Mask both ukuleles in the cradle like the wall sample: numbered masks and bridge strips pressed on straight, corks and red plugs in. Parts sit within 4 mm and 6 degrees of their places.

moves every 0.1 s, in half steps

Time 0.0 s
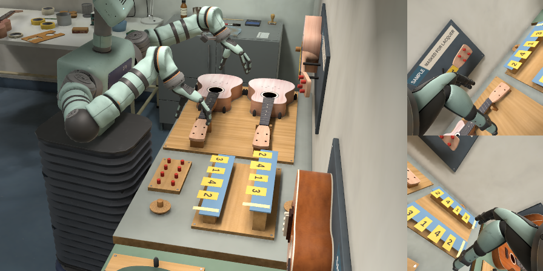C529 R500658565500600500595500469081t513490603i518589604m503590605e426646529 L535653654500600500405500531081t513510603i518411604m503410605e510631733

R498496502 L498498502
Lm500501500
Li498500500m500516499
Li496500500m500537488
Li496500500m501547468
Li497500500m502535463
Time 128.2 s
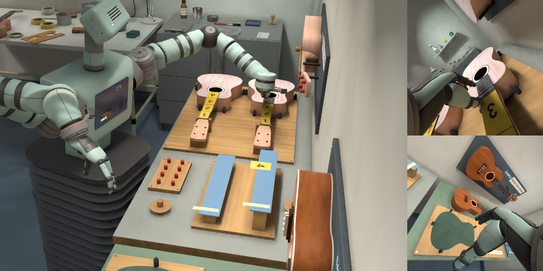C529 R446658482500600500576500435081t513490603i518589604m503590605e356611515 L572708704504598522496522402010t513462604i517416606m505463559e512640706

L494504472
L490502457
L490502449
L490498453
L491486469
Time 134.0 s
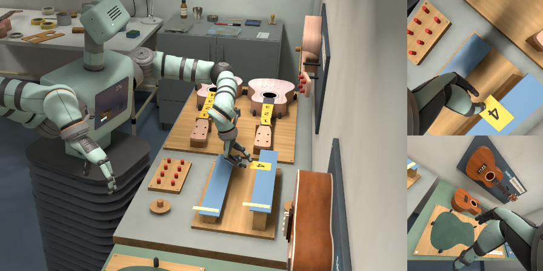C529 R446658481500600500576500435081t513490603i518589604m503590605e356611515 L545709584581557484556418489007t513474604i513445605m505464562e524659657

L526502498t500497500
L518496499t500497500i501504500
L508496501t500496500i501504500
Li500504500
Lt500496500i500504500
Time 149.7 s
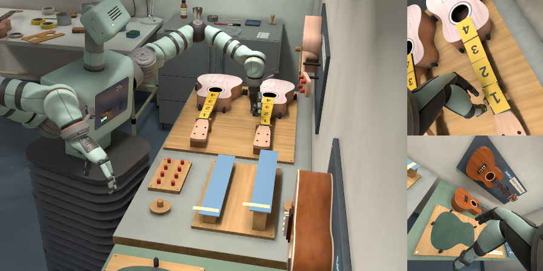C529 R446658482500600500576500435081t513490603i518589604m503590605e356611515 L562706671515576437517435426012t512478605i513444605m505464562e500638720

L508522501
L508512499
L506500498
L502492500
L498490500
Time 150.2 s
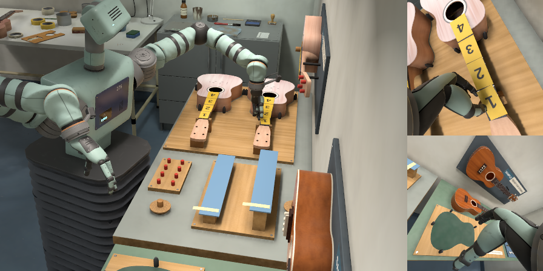C529 R446658482500600500576500435081t513490603i518589604m503590605e356611515 L564709670515576437517435426012t512478605i513444605m505464562e502640719

L498492500
L498492500
L498492500
hold
L500494500
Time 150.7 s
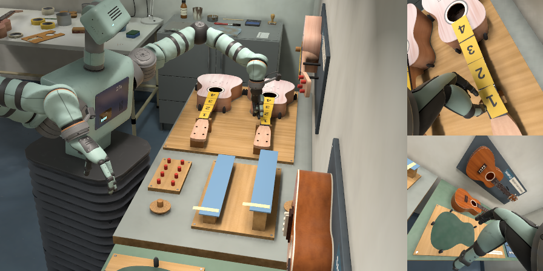C529 R446658482500600500576500435081t513490603i518589604m503590605e356611515 L564708670515576437517435426012t512478605i513443605m505464562e501639719

L500492500
hold
L498494500
hold
hold
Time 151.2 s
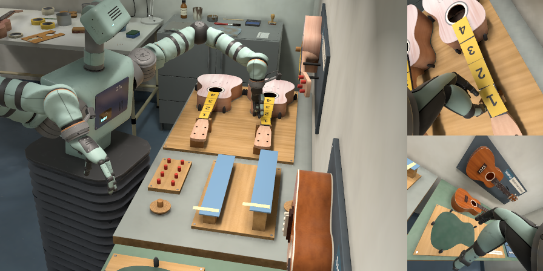C529 R446658482500600500576500435081t513490603i518589604m503590605e356611515 L565707670515576437517435426012t512478605i513443605m505464562e501639719

hold
L494504500
L492508501
L496508502
L502508500
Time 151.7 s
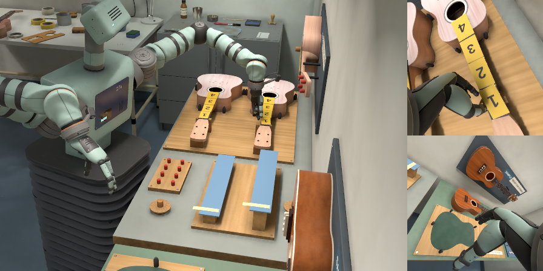C529 R446658482500600500576500435081t513490603i518589604m503590605e356611515 L564709670515576437517435426012t512478605i513443605m505464562e501640719

L506504500
L504498500
L502494500
L500492500
L498490500
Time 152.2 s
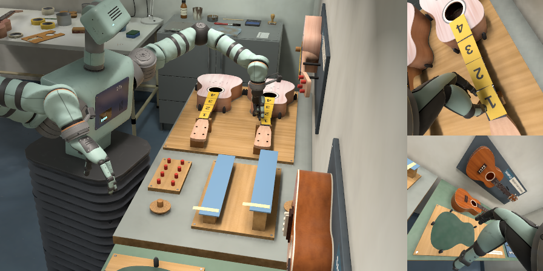C529 R446658482500600500576500435081t513490603i518589604m503590605e356611515 L565709670515576437517435426012t512478605i513443605m505464562e502640718

hold
L498494500
L498494500
L498492500
hold
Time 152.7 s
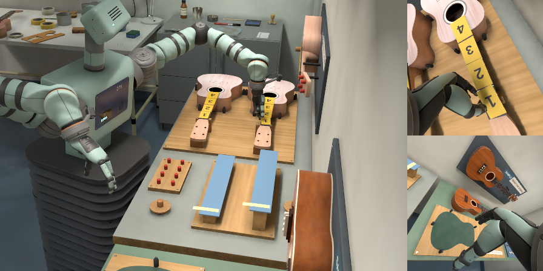C529 R446658482500600500576500435081t513490603i518589604m503590605e356611515 L565708670515576437517435426013t512478605i512442605m505464562e502640718

L498494500
hold
hold
hold
L498494500
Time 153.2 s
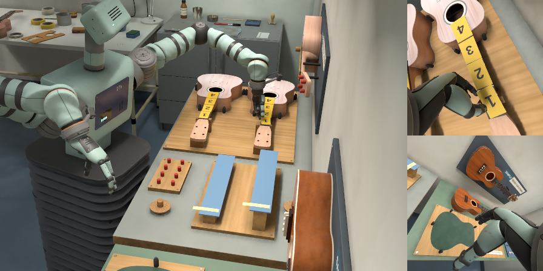C529 R446658482500600500576500435081t513490603i518589604m503590605e356611515 L565708670515576437517435426013t512478605i512442605m505464562e502640718

Li501502500
L498494500
L498494500
L498494500i500503499
L498494500
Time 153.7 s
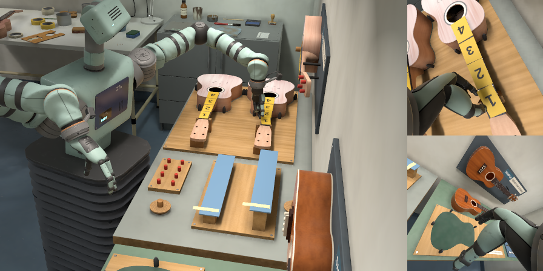C529 R446658482500600500576500435081t513490603i518589604m503590605e356611515 L565707670515576437517435426013t512479605i513443605m505464562e502640718

L498494500
L498494500
hold
hold
hold
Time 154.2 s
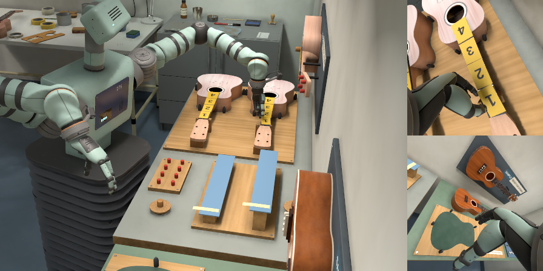C529 R446658482500600500576500435081t513490603i518589604m503590605e356611515 L565707670515576437517435426012t512479605i513443605m505464562e502640718

L498494500502494500500
L498494500504486502500
L500494498506478502500i500501500
L502494498508472503500
L502494498508468503500
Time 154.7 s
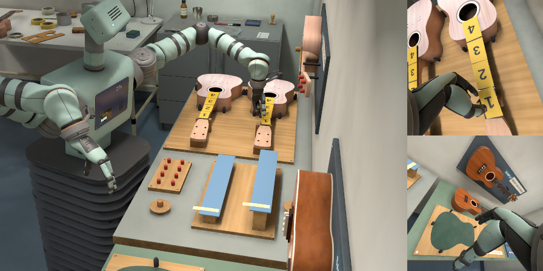C529 R446658482500600500576500435081t513490603i518589604m503590605e356611515 L566706670524580445532440427013t512479605i513443605m505464562e503640717

L504494498508466503500i500501500
L504496498508466505500
L504498498508468505500
L502498498506476503500
L502498500504484502500
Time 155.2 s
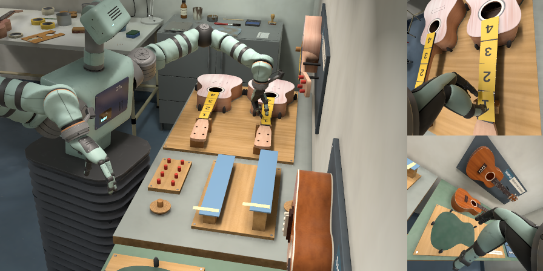C529 R446658482500600500576500435081t513490603i518589604m503590605e356611515 L567706670534584458553446435012t512479605i513444605m505464562e507640713

L500498500502492502500
Li500499500
hold
hold
Li500498500
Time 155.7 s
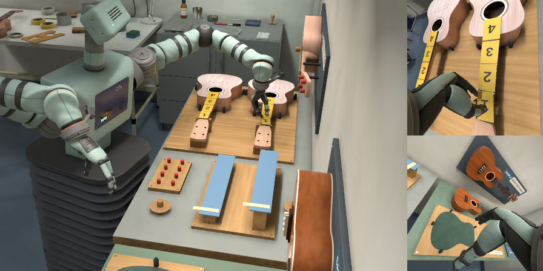C529 R446658482500600500576500435081t513490603i518589604m503590605e356611515 L568706670535585460556447436012t512479605i513444605m505464562e507641713

hold
hold
L498498502
hold
hold
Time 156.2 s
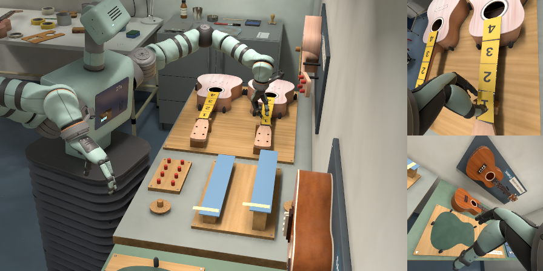C529 R446658482500600500576500435081t513490603i518589604m503590605e356611515 L568706670535585460556447436013t512479605i513443605m505464562e507641713

L500498502500494500500t501497500
L500498502502488502500t501490498i501507499m500500499
L500498502504480506500t502478493i503519494m500500498
L500500500505472508500t504469485i505529486m500500497
L500498498507470507500t503475486i504526485m500500497
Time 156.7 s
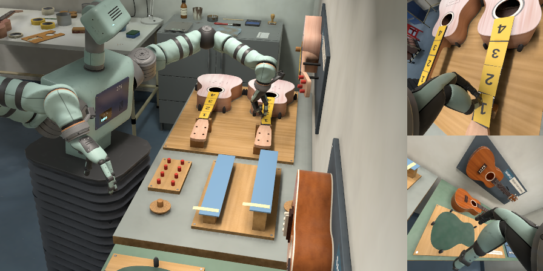C529 R446658482500600500576500435081t513490603i518589604m503590605e356611515 L568707670537587468566451444000t514462600i514452603m505464560e509641711

L500498500507470507500t502484492i504522488m500500497
L500498500505468508500t501487493i504522488m500500497
L502500500505468508500t501485492i504521489
L502500500505468508500t501488495i503517492m500500497
L504500500503468508500t500493497i502511495
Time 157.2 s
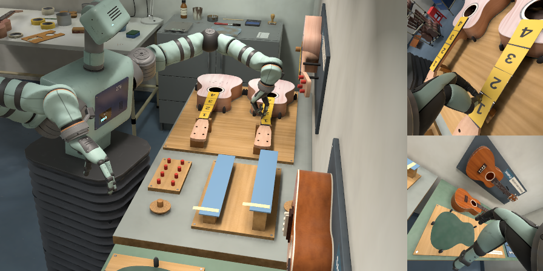C529 R446658482500600500576500435081t513490603i518589604m503590605e356611515 L569707671537592485585460467000t515460600i514455603m505463556e512643706

L504500500503470508500t499499500i501506498m500500498e510500481
L502500500503472508500t498503501i500502499m500500498
L500500500502478506500t499505502i500499500m500499498
L498498502500484504500t498506502i499497501
L498498502500492502500t498506502m500500501
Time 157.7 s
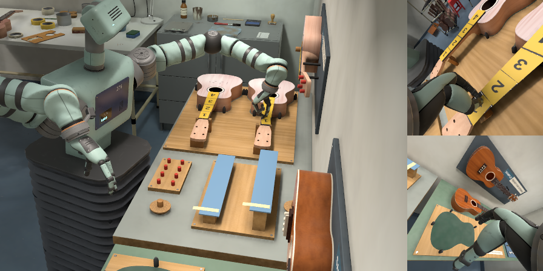C529 R446658482500600500576500435081t513490603i518589604m503590605e356611515 L569708671534594494593466485000t514465602i514453603m505462553e515643702

Lt498510503i499495502m500501509
Lt499511503
Lt499512503
Lt499510502
Lt500504500i500495500
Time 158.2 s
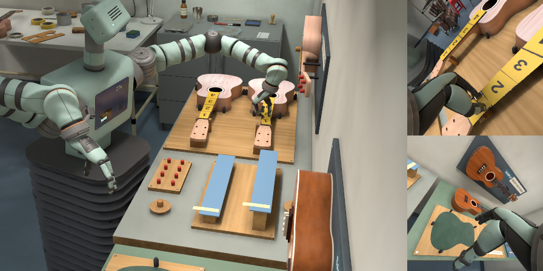C529 R446658482500600500576500435081t513490603i518589604m503590605e356611515 L569708671534594495593466485007t512476605i513449605m505464562e515644702

L498496498t500503500i499492501
L500496498i499491501
L502496500i499492501
Li499493500
L500498500
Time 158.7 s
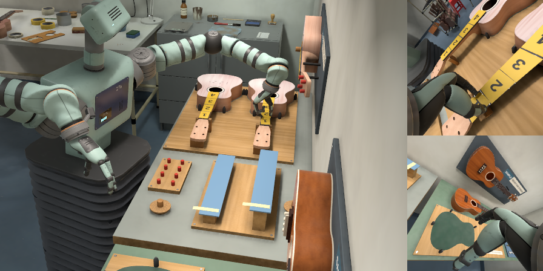C529 R446658482500600500576500435081t513490603i518589604m503590605e356611515 L570707671534594495593466485013t512479605i513443605m505463562e515643701

L502498498
hold
hold
L498498502i500498501
hold
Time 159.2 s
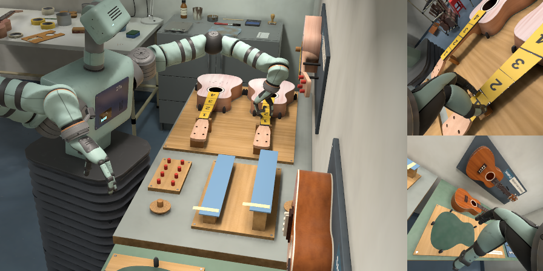C529 R446658482500600500576500435081t513490603i518589604m503590605e356611515 L570707670534594495593466485014t512479605i513441605m505463562e515643701

Li500499501
hold
Lt501496500i500502500
L496500502500498502500t500494500i500506500
L494502502i500506500
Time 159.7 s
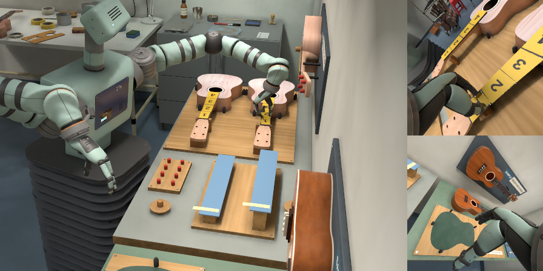C529 R446658482500600500576500435081t513490603i518589604m503590605e356611515 L570707670533594495593467486008t513475605i513445606m505463562e515644701

L494502500500498504500t500494500i500506500
L492500501500496504500t500495500i500506500
L492500501500496504500t500494500i500506500
L492500503500498504500t500494500i501506500
L492500503500498504500t500494500i501506500
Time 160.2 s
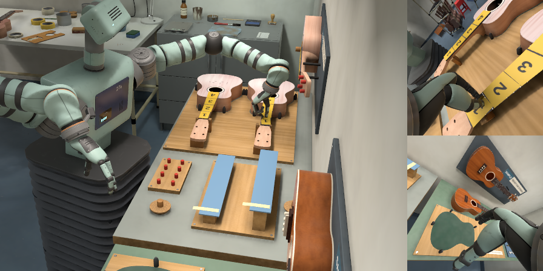C529 R446658482500600500576500435081t513490603i518589604m503590605e356611515 L568708671529596496595471488000t513467605i514454606m505463562e516644701

L492500501500498504500t500497499i500503499
L494500500500498504500t501494498i501506498m500500499
L494500500500496504500t501490496i502509496m500500497
Lt501489495i502510496
L496498500500500502500m500500497
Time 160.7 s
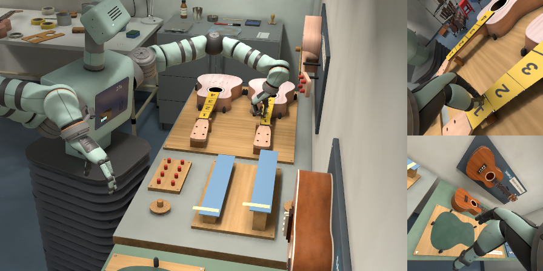C529 R446658482500600500576500435081t513490603i518589604m503590605e356611515 L567708671526596497596474490000t513465604i515457605m505463560e516644700

Lt501489496m500500497
hold
Lm500500497
hold
hold
Lm500500498
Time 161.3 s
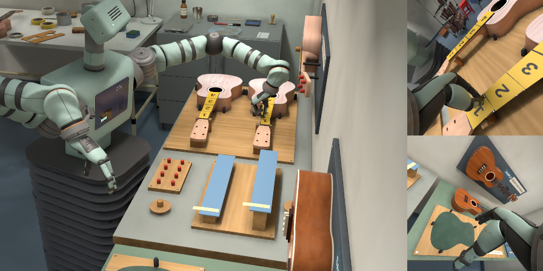C529 R446658482500600500576500435081t513490603i518589604m503590605e356611515 L567708671526597497596474490000t513465604i515457605m505463555e516644700

L500496500
L500494500
Lm500499499
L498492500
hold
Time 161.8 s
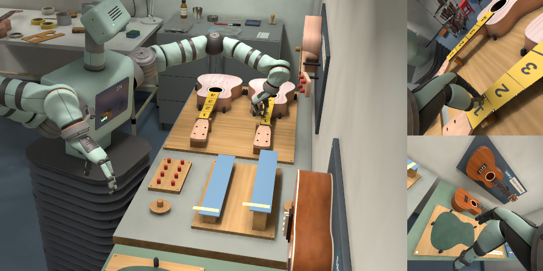C529 R446658482500600500576500435081t513490603i518589604m503590605e356611515 L567708671526597497596474490000t513465604i515456605m505463553e516644700

L498492500
hold
L498492500
hold
hold
